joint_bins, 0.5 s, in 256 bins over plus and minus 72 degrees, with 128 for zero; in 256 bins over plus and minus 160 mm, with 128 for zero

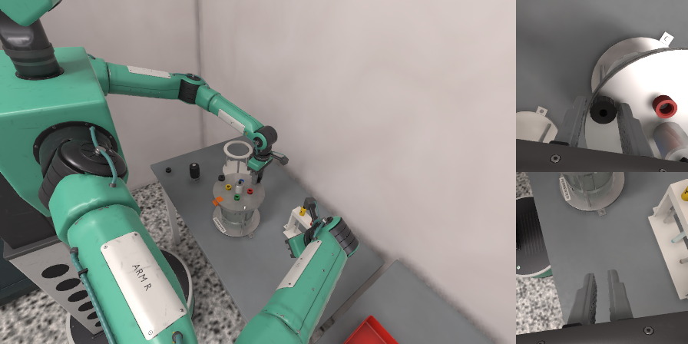R joints 55 83 -66 104 -67 69 -73, 489 -436 274, 4 50 -86, 100 -8 0, 13. L joints 76 2 -93 72 -103 83 3, 596 -100 193, -1 1 -100, -93 -37 0, 36. Torso joints 734. Base. Camera 132 -666 895, 47 57 -67, 83 -54 12

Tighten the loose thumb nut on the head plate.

128 128 128 128 128 128 128 31 124 128 134 128 122 132 233 83 128 128 128 128
